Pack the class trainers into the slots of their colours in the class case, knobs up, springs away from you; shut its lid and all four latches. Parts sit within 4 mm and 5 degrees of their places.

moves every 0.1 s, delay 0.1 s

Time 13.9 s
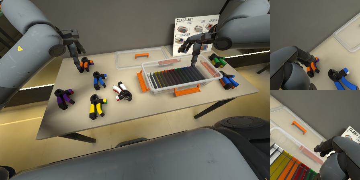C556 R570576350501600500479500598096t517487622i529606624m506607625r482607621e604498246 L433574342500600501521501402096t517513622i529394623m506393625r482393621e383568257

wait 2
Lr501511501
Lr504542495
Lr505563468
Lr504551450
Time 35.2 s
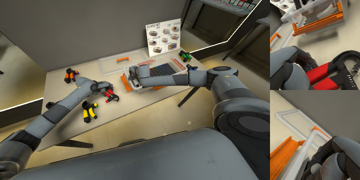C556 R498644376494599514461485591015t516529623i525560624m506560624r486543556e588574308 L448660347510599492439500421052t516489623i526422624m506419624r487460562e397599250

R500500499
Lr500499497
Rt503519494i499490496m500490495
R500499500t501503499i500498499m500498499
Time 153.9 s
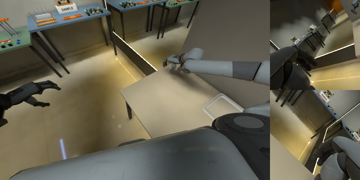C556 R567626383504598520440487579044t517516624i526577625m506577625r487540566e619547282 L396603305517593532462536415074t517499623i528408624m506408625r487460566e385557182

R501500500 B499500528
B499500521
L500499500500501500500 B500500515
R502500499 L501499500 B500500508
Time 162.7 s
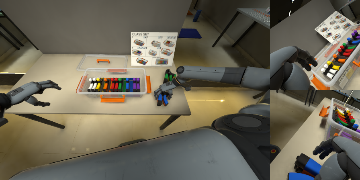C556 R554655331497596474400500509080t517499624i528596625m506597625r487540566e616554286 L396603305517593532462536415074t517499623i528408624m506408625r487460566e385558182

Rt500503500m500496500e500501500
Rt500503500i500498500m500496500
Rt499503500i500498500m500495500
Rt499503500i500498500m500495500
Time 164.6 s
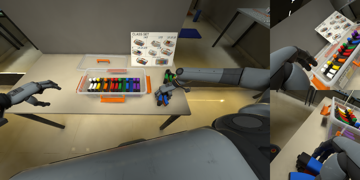C556 R555655331497597474400500509062t517504624i527583625m506583624r487540566e617554286 L396603305517593532462536415074t517499623i528408624m506408625r487460566e385558182

Rt500498500i500496500 Lt499495500i500504500m500503500
R500498500i500500499 L503498501500502500500t499489500i499509500m500508500
R500495500t501511500i500496499m500495500r500500499 L508496502500505501500t500486500i499513500m500512500
R500485500t501526498i499490498m500488498r500500497 L514494504501509502500t500494500i499511500m500512500
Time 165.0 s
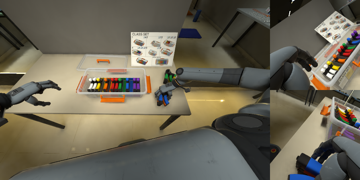C556 R555655331498597474400500509063t516503624i527581625m506583624r487540566e617554286 L397602306518593532460536416061t517492623i527415625m506413625r487460566e384558183

R500474500t502535495i499485498m500484497 L519492506501512502500t501492500i500504500m500503499r500500499
R500460499t502531493i499483497m500483496r500500497 L523489507501515502500t500500501i500501500m500501500r500500501
R499450499t502523492i499483497m500483496r500500497 L526488507500517503500t500498500i500502500m500502500r500500501e490495522
R495448500498502499500t499489503i500505502m500504503r500500503 L526488508501517503500t500487498i499508499m500509499r500500498e490491525
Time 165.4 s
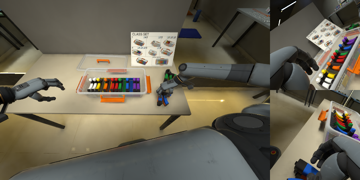C556 R555641331498597475400500509008t519539619i525564622m506564621r487540563e619544281 L406598308520594529442535426047t517485624i526422625m506420624r487460567e381557191

R488453501495505497500t498487506i500504503m500504505 L527488509501517503500t500499500i500501500m500501500r500500499e489489525
R475468502489510493500t498489506i500503503m500502504r500500504 L527488509501517502500t500502500m500499500r500500501e490487527
R463481503485514490500t499499502m500497501 L527488509501518502500r500500501
R455489505483517489500t500505500i500495500m500495500 L527487509501518503500
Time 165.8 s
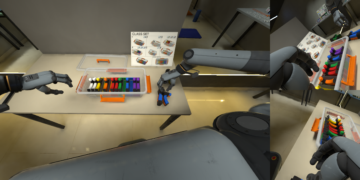C556 R546622331501593464402509520018t517530624i525565625m506564625r487540566e617541283 L418593312523594525423533445042t517482623i526424624m506423624r487460567e376551203

R452495504482519488500t500507500i499494500m500495500e481515534 L527488509501517503500
R451495504482520488500i499494500m500495500e476512536 L526488508501517502500e495497532
R451495503482520488500t500505500i499494500m500495500e473511535 L526488508501517502500e494521533
R451496503482520487500t500505500i499494500m500495500e470511533 L528488508501517502500e497530536
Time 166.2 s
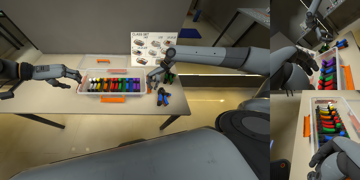C556 R525620332503579439415534540005t517537624i524558625m506558625r487540566e607547298 L430588315524595519410529468044t517484623i526423625m506423624r487460566e374551217

R452496503482520487500t500505500i499494500m500495500e467509532 L528488509501517503500e501524542
R453496503482520488500t500504499i500496499m500498499 L527488509501518503500e503519542
R454496503482520488500t502517493i499490496m500491496r500500498 L528487508501517502500
R454496503482520487500t504528487i499484493m500486493r500500497 L529487509501517503500
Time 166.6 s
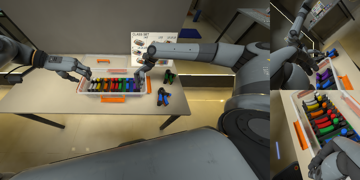C556 R504617332496559419438562548000t517541624i524553625m506553624r487540566e591551312 L442583319524596514403525494044t517484623i526423625m506423624r487460566e375560236

R453496503483520487500t503521491i499488495m500490495r500500497 L528488508501517503500
R452496502483520487500t502511495i499492497m500496498r500500497 L526489508501516502500
R453496501482520488500t501503499i500497499m500501501r500500497e460503514 L524492507501515502500
R454496501482520488500t500500499i500498499m500502501r500500497e460502511 L521499506501512502500
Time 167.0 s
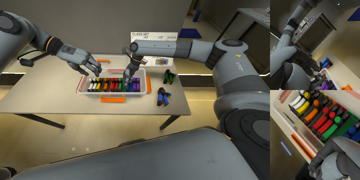C556 R482615333479537409468585542000t516544623i524552625m506550623r487540562e573553319 L454578322522597509404521519044t517484623i526423625m506423624r487460566e381564254

R454496501483520488500r500500497e458502509 L516507504501508501500
R456496500483519488500i500498499r500501499 L510513502501504500500
R459496500484518489500 L506515501500501500500
R469497500489513492500r500501501 L503512500
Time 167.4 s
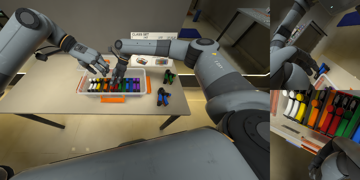C556 R461613333457518411494597522000t516542622i524553625m506551624r487541560e555556322 L460582324522597507406519529044t517484623i526423625m506423624r487460566e384566259

R481498500493508495500 L502506500
R492499500497505497500r500500501 L502503500
L501501500
Rm500499500
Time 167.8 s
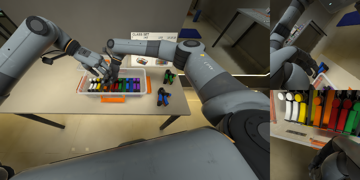C556 R453612333449513415504599513000t516542622i524553625m506552624r487541561e551556322 L461585324522597507406519529044t517484623i526423625m506423624r487460566e384567259

hold
R501500500500499501500t500501500i500499500m500501500
R505501501502499504500t500489503i501511503m500513503r500500502
R510503501504498507500t500466504i503529504m500533504r500499504
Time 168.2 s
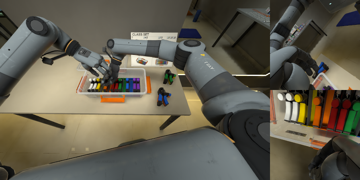C556 R454612333449513415502599514000t516541623i524553625m506552624r487541561e553556322 L461585324522597507406519529044t517484623i526423625m506423624r487460566e385567259

R518505500508496511500t500453500i504543500m500543501r500499505
R525507500511494515500t500460497i504539496m500538498
R529508501512493518500r500500502e537508494
R530509501513493519500t501491498m500510498e537508492
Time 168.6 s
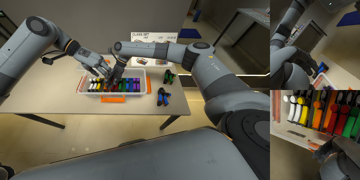C556 R463615334453515413482595526086t516494624i528597626m506598626r487540566e566559320 L461585324522597507406519529044t517484623i526423625m506423624r487460566e384567259

R531509500513493520500i500504499
R531508500513492520500
R532508501514492519500
R533507501515492517500
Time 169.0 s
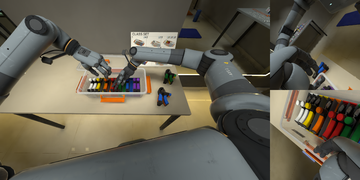C556 R477618334457520412452578541096t517490623i529603624m506604625r487540567e582564315 L461584324522597507406519529044t517484623i526423625m506423624r487460566e384567259

R535505500517492515500
R537503499519492512500
R538500499521492509500e532490481
R540498498522492507500
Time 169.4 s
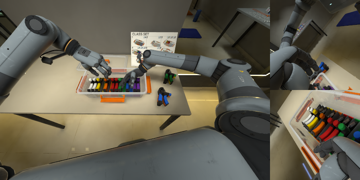C556 R493621334462536415433552552096t517490623i529604624m506604625r487540567e596564306 L461584324522597507406519529044t517484623i526423625m506423624r487460566e384567259

R541498498523493505500
R541498498523493505500
R541498497523492505500
R540500497523492505500
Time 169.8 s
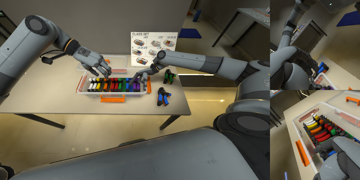C556 R511621334467562429423526558096t517490623i529604624m506604625r487540567e610558295 L461584324522597507406519529044t517484623i526423625m506423624r487460566e384567259

R537503497522491503500
R535507496521489500500
R532511495521487498500
R530514494520486497500
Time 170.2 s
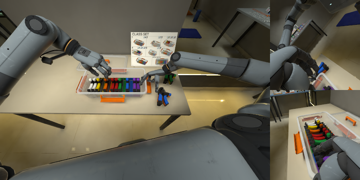C556 R528624334474582450414504551096t517490623i529604624m506604625r487540567e618551284 L461584324522597507406519529044t517484623i526423625m506423624r487460566e384567260

R529516494520486496500e507486486
R528517493520486495500e505485488
R527518493520486494500
R527518493519486494500
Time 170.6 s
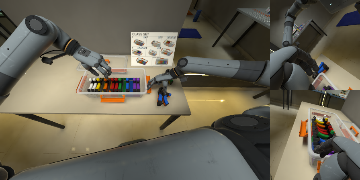C556 R541631332488596474405497531096t517490623i529604624m506604625r487540567e621545278 L461584324522597507406519529044t517484623i526423625m506423624r487460566e384567260

R525516494518487494500
R522515495516489495500
R517511496512492497500
R511507497508495498500
